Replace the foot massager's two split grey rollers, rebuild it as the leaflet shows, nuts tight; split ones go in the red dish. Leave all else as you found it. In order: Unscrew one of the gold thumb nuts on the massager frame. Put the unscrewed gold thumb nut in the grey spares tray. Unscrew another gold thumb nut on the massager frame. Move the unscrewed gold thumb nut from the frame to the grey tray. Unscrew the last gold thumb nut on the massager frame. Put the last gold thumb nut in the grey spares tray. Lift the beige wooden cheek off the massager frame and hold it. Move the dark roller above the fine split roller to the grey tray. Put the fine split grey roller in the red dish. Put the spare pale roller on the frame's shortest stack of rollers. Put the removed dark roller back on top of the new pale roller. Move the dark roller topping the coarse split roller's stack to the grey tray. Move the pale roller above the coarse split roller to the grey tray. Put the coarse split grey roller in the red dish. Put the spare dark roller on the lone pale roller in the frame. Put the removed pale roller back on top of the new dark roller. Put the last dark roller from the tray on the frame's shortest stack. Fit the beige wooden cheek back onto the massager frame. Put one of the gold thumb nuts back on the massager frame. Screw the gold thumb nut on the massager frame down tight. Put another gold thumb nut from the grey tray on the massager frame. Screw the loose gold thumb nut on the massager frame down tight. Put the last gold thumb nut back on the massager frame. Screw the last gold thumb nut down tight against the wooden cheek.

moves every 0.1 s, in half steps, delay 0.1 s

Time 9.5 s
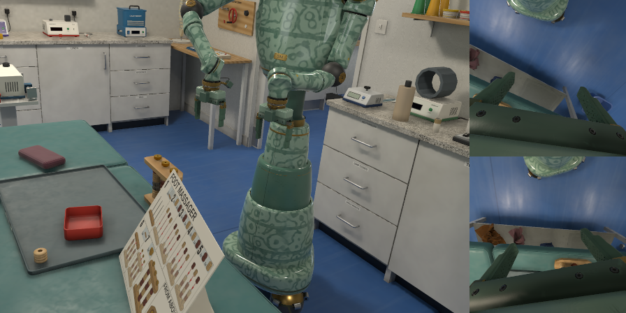C522 R487633660501600501578500437110e461537713 L544633615500600500578500438110e599578664

hold
R503498500
R507496498498502496500
R514494494497504492500
R522490490494506486500e496496502
R532484486493508480500e494494503
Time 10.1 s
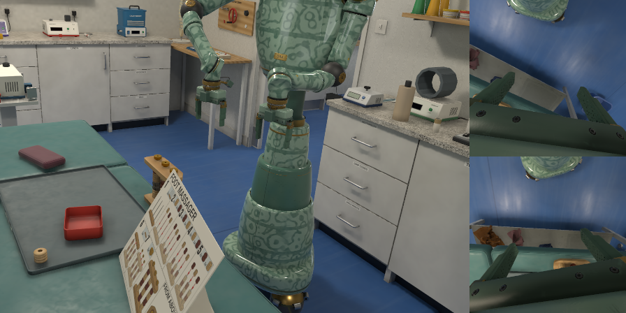C522 R490632659505600499576496436110e460536714 L544633615500600500578500438110e599578664

R540478480490510475500e493494507
R548470474487514469500e492494512
R551458465483518465500e491494513
R553448459481520461500e488492516
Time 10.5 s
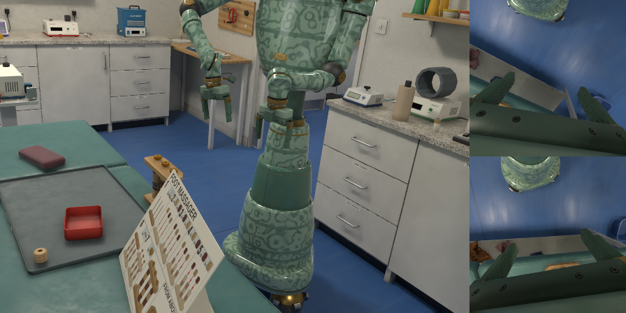C522 R499626654524597490567476430110e459535716 L544633615500600500578500438110e599578664

R554434449480524457500e488492513
R551420441478530453500e487490518
R542406436475534450500e487490520
R531392431473538449500e485488522
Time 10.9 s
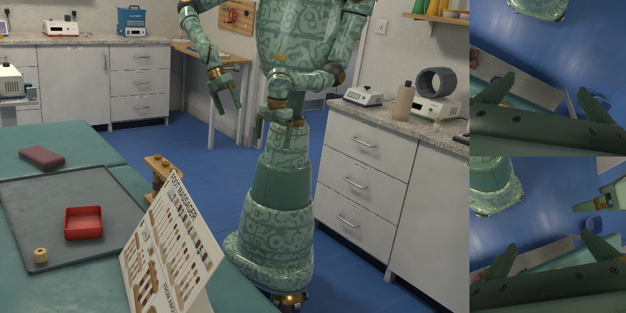C522 R510611642549581469540447425110e456533719 L544633615500600500578500438110e599578664

R515380427472542448500e485488522
R496370424473548446500e486490525
R475364426475552447500e487490526
R456362433478554447500e486490530
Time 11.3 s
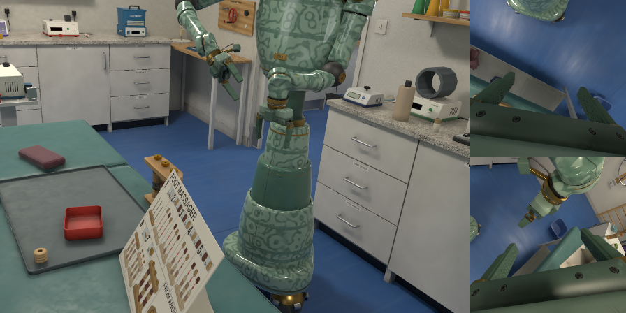C522 R512585626560551438490428432110e453529724 L544633615500600500578500438110e599578664

R436366439479558446500e487490529
R417376452483562447500e487490529
R401388464488564451500e487490532
R393404478492562452500e489490530
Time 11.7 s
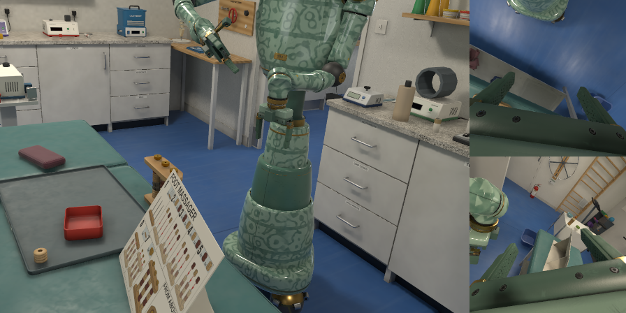C522 R497558614540522411438435457110e450526729 L544633615500600500578500438110e599578664

R388422493496562453500e490490532 L501498501
R388440507502560456500e492490530
R392458521508558459500e492488530
R402476533512554460500e491486527
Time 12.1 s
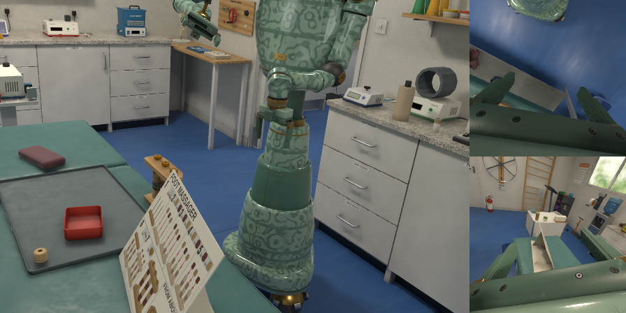C522 R474542613503515401408462492110e447523736 L544633616500600500578500438110e599578664

R419490542517548464500e493486526
R430500550521544465500e494486524
R445508555523540469500e495488523
R458514559526534472500e495488523
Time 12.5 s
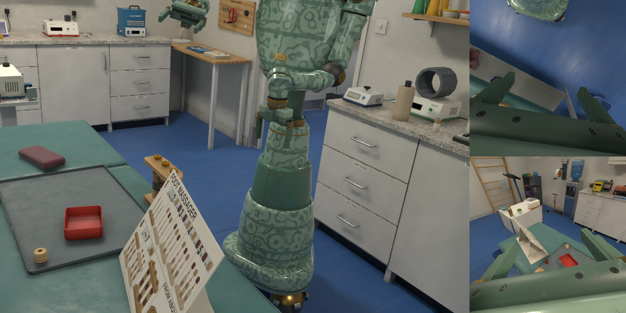C522 R456541622475532408403487521110e446520742 L544633616500600500578500438110e599578664

R470516559526528475500e497490521
R482516559526524478500e497488519
R490516559526520480500e497488519
R496514555525516485500e498490514
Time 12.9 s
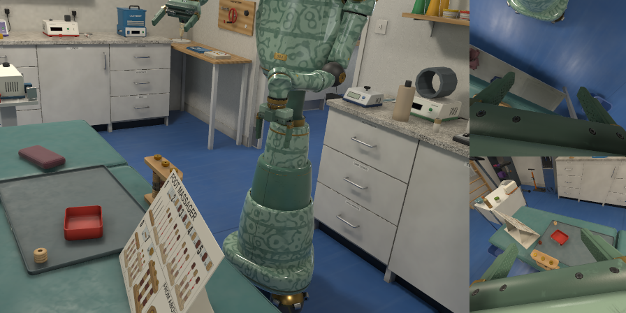C522 R450544634466553422408498539110e445518746 L544633616500600500578500438110e599578664

R501512550523512486500e498490511
R504508544519508488500e499490510
R503506538517506491500e499492510
R504506531514506491500e499494507
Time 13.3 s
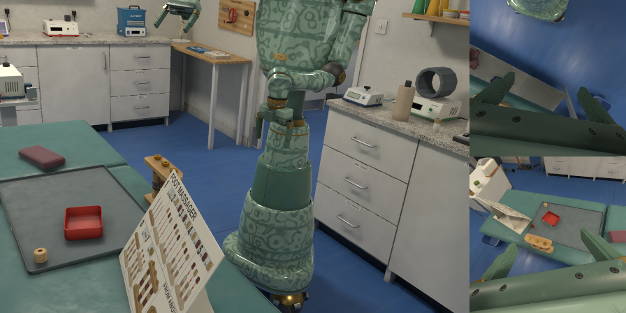C522 R450547645466568434411500546110e445516749 L544633615500600500578500438110e599578664

R504504522511504494500e499496504
R504502514
R502500507
R500500503501500499500
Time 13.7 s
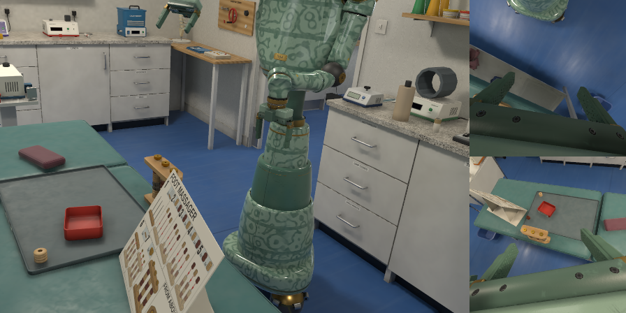C522 R451548649467573440412500548110e445515750 L544633615500600500578500438110e599578664

hold
hold
hold
Le520500475
